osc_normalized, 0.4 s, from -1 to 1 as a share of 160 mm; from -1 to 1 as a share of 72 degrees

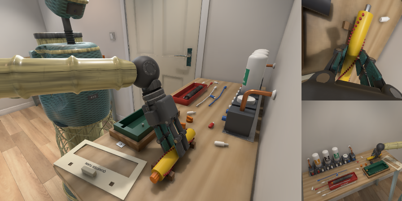R 794 -21 39, 45 7 -89, 88 13 46, 36. Camera 984 -297 335, -66 63 -41, 70 71 -3

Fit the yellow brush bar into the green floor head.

[0.001, -0.002, 0.050, 0.001, -0.001, -0.007, 0.54]
